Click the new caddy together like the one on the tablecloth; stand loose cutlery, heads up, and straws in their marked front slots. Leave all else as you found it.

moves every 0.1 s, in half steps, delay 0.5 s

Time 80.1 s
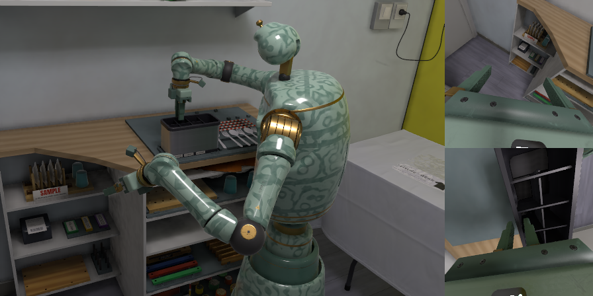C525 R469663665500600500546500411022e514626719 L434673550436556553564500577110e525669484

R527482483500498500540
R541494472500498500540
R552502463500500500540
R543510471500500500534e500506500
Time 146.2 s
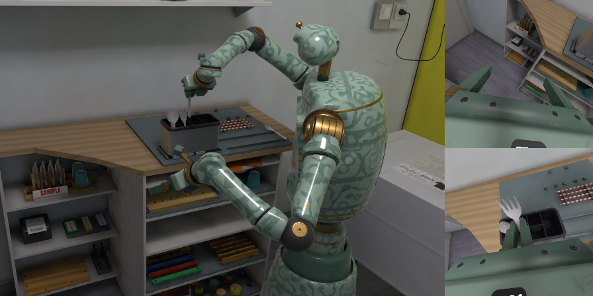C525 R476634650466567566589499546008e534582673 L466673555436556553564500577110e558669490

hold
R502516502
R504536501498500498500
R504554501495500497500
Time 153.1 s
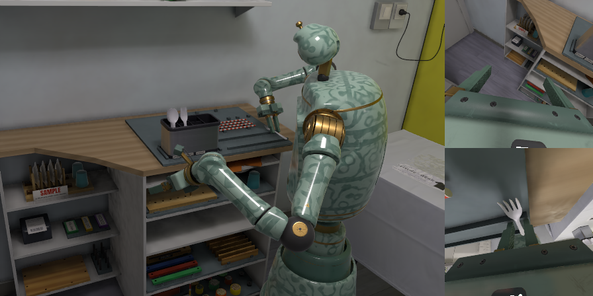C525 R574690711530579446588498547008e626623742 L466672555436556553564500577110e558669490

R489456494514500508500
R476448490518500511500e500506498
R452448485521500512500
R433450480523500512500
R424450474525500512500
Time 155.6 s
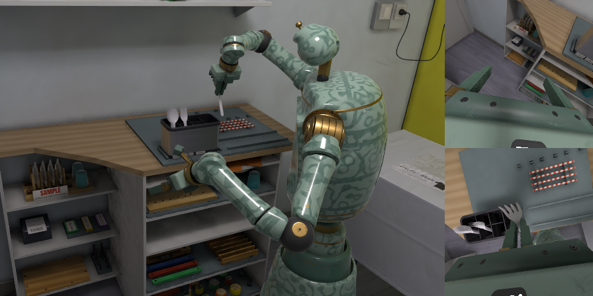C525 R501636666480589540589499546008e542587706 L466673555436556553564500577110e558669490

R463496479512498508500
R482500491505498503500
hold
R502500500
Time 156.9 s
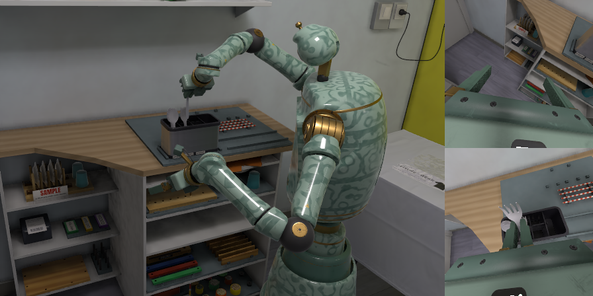C525 R476634650466569564588500547008e534583674 L466673555436556553564500577110e558669490

hold
R502516500
R504534501
R504554501498500498500
R505566503495500497500
R503568504491500496500
R501564504489500494500
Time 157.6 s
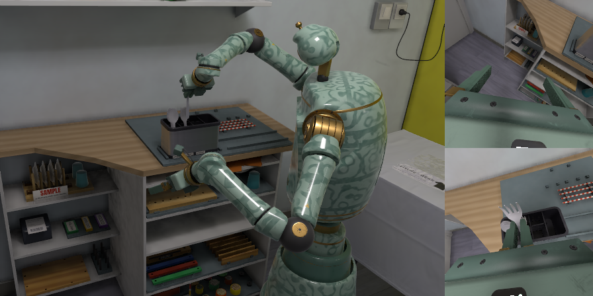C525 R476634650466569564588500547008e534583675 L466673555436556553564500577110e558669490

R499562504487500494500e483550528
R499558504487500494500
R499548504489500494500
R500536502491500496511
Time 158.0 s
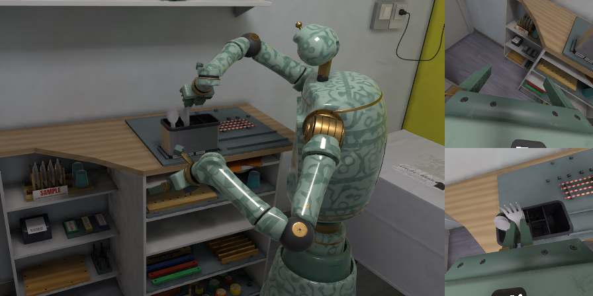C525 R477647650468571562588500547008e530591678 L466673555436556553564500577110e558669490

R502518500
hold
R498502502
R502496498
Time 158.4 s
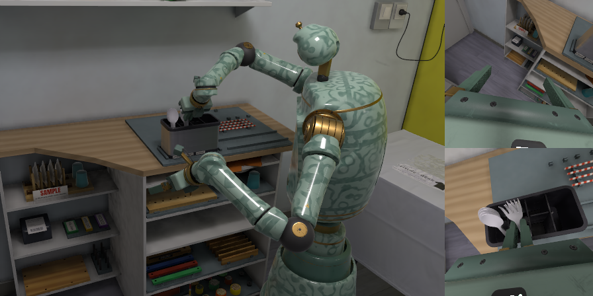C525 R477661651471578555589500547008e527600683 L466673555436556553564500577110e558669490

R508482490
R513468481
R520460478500502498500
R531460484500508500500
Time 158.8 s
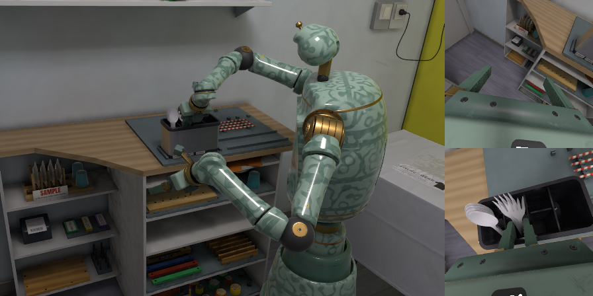C525 R476664651472580553589500546019e527602684 L466673555436556553564500577110e558669490

R545472503500516500500
R557486522498522500500
R572494537498530500500
R586496545498536500500
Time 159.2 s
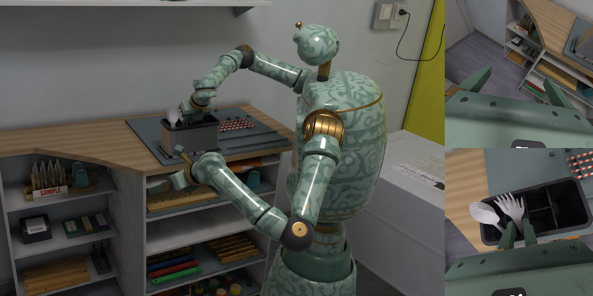C525 R478660649472580553589500546019e528598681 L466673555436556553564500577110e558669490

R591498548498538500500
R593498549498540498500
R589498548498540498500e526488550
R582498547498538498500e528490552
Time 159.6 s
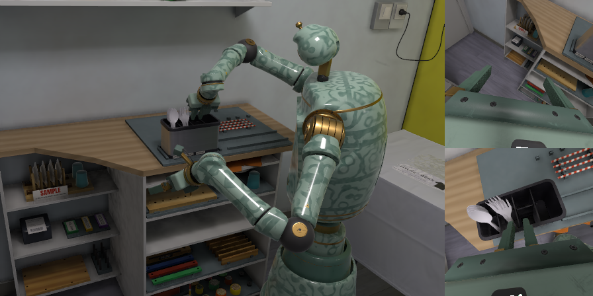C525 R489655650479581555594501534019e530593686 L466673555436556553564500577110e558669490

R567504550498536498500e526502552
R545510554498536500500e524512552
R516520562500536500500e522520551
R493530571500536500500e522526551
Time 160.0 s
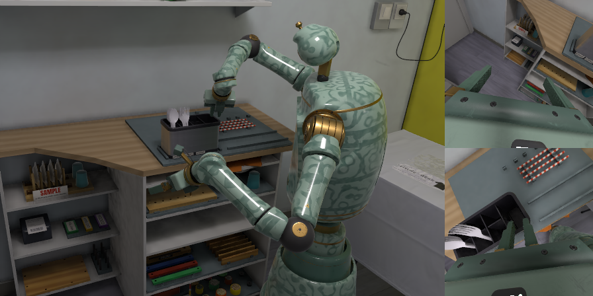C525 R508654661495582557600501507019e535591697 L466673555436556553564500577110e558669490

R480536575498538498500e521530547
R472536579498538500500e521532543
R470538579498536500500
R470536579498536502500
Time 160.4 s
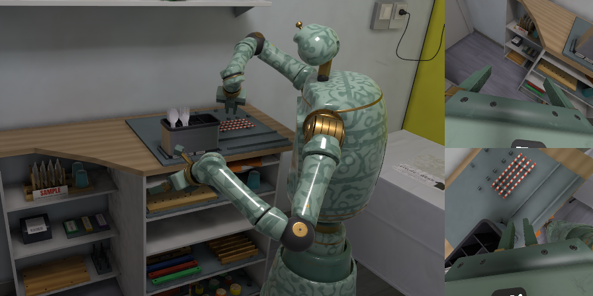C525 R520655672510583555598502480019e541593709 L466672555436556553564500577110e558669490

R472536579498538502500
R470538577498538502500
R470538577498536500500
R470536577498536500500
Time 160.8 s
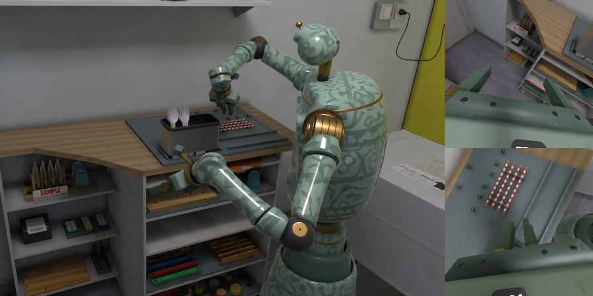C525 R515663689526583549588501452019e545600718 L466673555436556553564500577110e558669490

R472534575498534502500
R472532568500532502500
R477526551500524502500
R486516531500516502500
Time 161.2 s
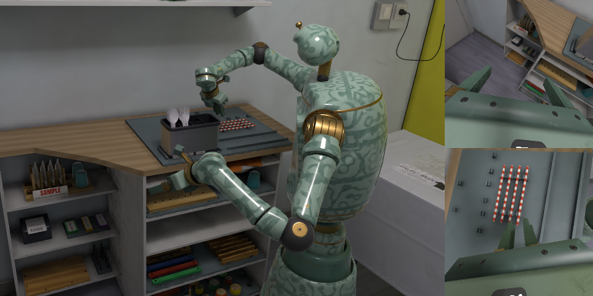C525 R510671704537584540573500432019e547606722 L466672555436556553564500577110e558669490

R493506516
hold
hold
hold
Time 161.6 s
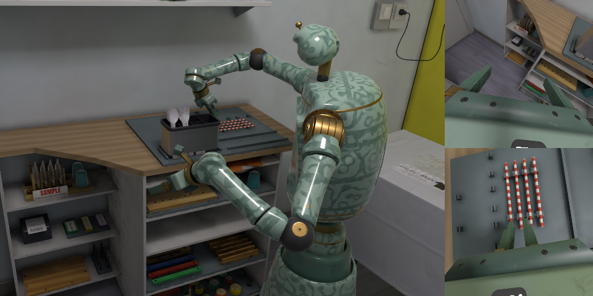C525 R503680722547584526550499413019e545614722 L466672555436556553564500577110e558669490

hold
hold
hold
R502512498
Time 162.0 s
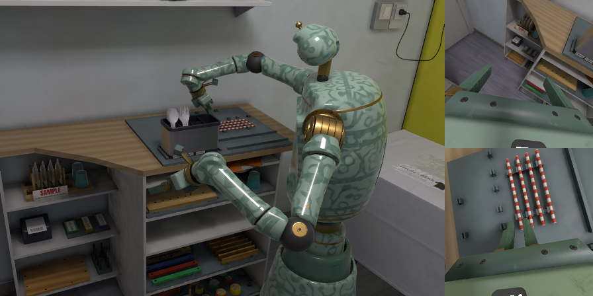C525 R502681725548584524545500411019e545615722 L466672555436556553564500577110e558669490

R504524497
R504534497500498502500
R502536500
R502532500
R500524500
R500512500
